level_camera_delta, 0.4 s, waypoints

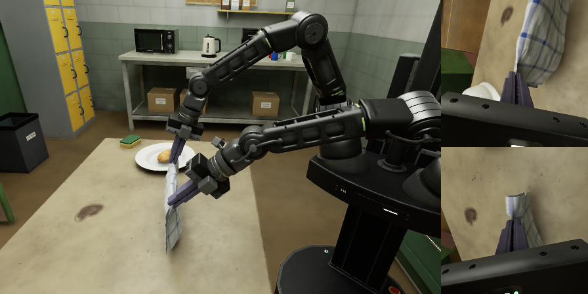R -140 437 779, -33 94 -5, 93 34 14, 2. L -104 439 560, -72 69 4, 69 72 10, 2. Camera 618, 2 44 90, 100 -4 0

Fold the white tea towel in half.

R512511502500500500498 L511510501501501500498
